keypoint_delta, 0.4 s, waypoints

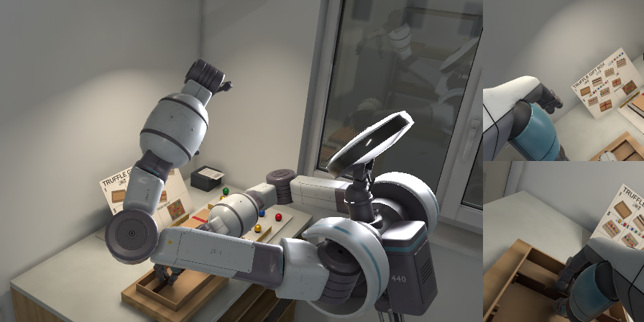R -177 1052 1274, -7 100 4, -80 -8 60, 12, tips 22 42 153, 34 74 155, 9 74 154. L -149 536 1265, 0 100 0, 77 0 -63, 119, tips 21 14 152, 30 -130 154, 6 -130 154. Base. Camera 1971, 3 42 91, 100 -7 0

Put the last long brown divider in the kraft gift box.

R502463508495499503504499499t500500500i500500500m500500500 B500500500
